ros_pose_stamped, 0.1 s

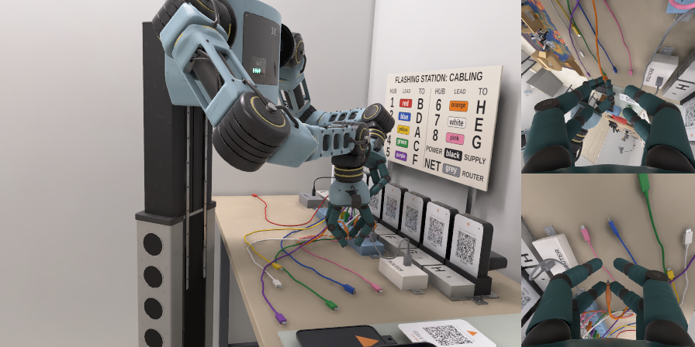R 343 -8 106, 4 15 -99, -91 -40 -10, 14, tips 19 -15 131, 19 15 131, -19 10 129, -19 -10 129. L 335 119 193, -1 -71 -71, 82 40 -41, 44, tips 18 30 131, 19 -30 131, -19 -30 131, -19 30 131. Base. Camera 538 -928 407, -40 90 -18, 91 41 3
right_pose: {position: {x: 0.3430, y: -0.0083, z: 0.1063}, orientation: {x: -0.836, y: 0.543, z: 0.024, w: 0.076}}
right_gripper: {position: 0.0138}
right_thumb: {thumb_x: 0.0185, thumb_y: -0.0151, thumb_z: 0.1310}
right_index: {index_x: 0.0186, index_y: 0.0149, index_z: 0.1310}
right_middle: {middle_x: -0.0186, middle_y: 0.0096, middle_z: 0.1288}
right_ring: {ring_x: -0.0186, ring_y: -0.0099, ring_z: 0.1287}
left_pose: {position: {x: 0.3351, y: 0.1187, z: 0.1925}, orientation: {x: 0.430, y: 0.817, z: -0.341, w: 0.174}}
left_gripper: {position: 0.0435}
left_thumb: {thumb_x: 0.0182, thumb_y: 0.0299, thumb_z: 0.1307}
left_index: {index_x: 0.0186, index_y: -0.0298, index_z: 0.1310}
left_middle: {middle_x: -0.0186, middle_y: -0.0301, middle_z: 0.1306}
left_ring: {ring_x: -0.0186, ring_y: 0.0297, ring_z: 0.1309}
base: {forward: 0.0000, left: 0.0000, turn_left: 0.000}

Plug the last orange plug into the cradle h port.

right_pose: {position: {x: 0.3411, y: -0.0174, z: 0.1094}, orientation: {x: -0.781, y: 0.610, z: 0.080, w: 0.110}}
right_gripper: {position: 0.0145}
right_thumb: {thumb_x: 0.0185, thumb_y: -0.0155, thumb_z: 0.1312}
right_index: {index_x: 0.0186, index_y: 0.0154, index_z: 0.1309}
right_middle: {middle_x: -0.0186, middle_y: -0.0006, middle_z: 0.1236}
right_ring: {ring_x: -0.0186, ring_y: 0.0002, ring_z: 0.1236}
left_pose: {position: {x: 0.3355, y: 0.1047, z: 0.1809}, orientation: {x: 0.513, y: 0.769, z: -0.318, w: 0.210}}
left_gripper: {position: 0.0437}
left_thumb: {thumb_x: 0.0182, thumb_y: 0.0301, thumb_z: 0.1307}
left_index: {index_x: 0.0186, index_y: -0.0304, index_z: 0.1311}
left_middle: {middle_x: -0.0186, middle_y: -0.0305, middle_z: 0.1306}
left_ring: {ring_x: -0.0186, ring_y: 0.0300, ring_z: 0.1310}
base: {forward: -0.0002, left: 0.0000, turn_left: 0.000}
